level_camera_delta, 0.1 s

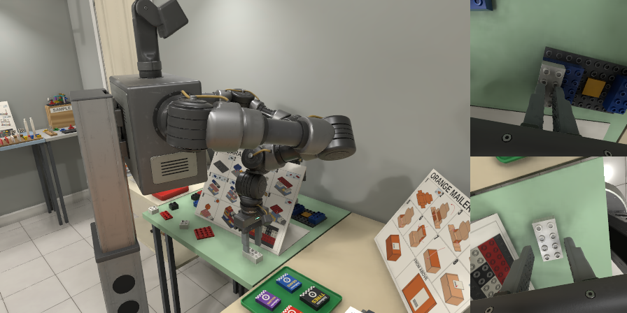R 32 605 881, 0 100 0, -74 0 -67, 42. L 201 584 1183, 0 100 0, 67 0 -74, 12. Base. Camera 652, -1 33 94, 100 4 0

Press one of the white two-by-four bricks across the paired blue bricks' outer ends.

R500500500 L500500500500500500499 B500500500
